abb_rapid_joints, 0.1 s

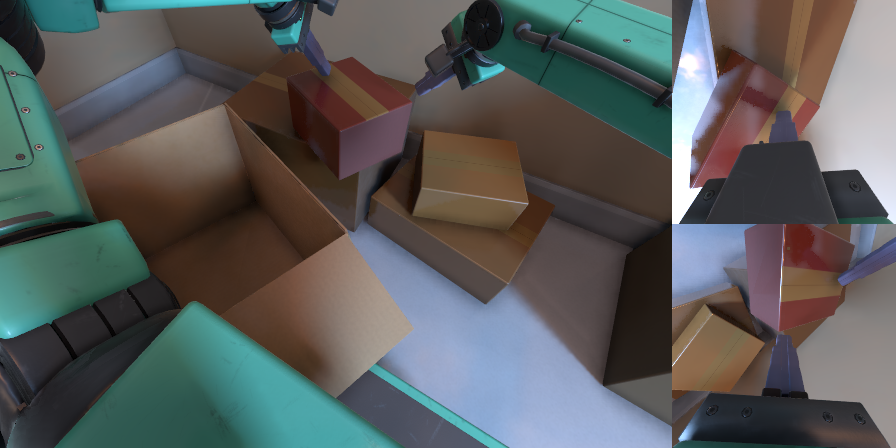R joints 109 1 -98 67 102 -51 97, 595 164 424, 38 52 -77, 36 68 64, 0. L joints -32 127 27 90 117 -46 122, 598 363 400, 55 -11 -83, 82 27 50, 0. Torso joints 79. Head 32 54. Camera 114 39 700, 49 30 -82, 52 -85 0
T_ROB_R: MoveAbsJ [108.9,1.1,-97.9,66.5,101.7,-51.5,96.9], vmax, fine, tool0;
T_ROB_R: g_MoveTo 0.0;
T_ROB_L: MoveAbsJ [-32.1,127.2,26.7,90.5,117.2,-46.1,122.3], vmax, fine, tool0;
T_ROB_L: g_MoveTo 0.0;
Set_torso [78.6];
Set_head [31.6,54.4];

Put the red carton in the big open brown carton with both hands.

T_ROB_L: MoveAbsJ [-34.0,126.0,28.6,86.2,121.6,-48.2,124.0], vmax, fine, tool0;
T_ROB_L: g_MoveTo 0.1;
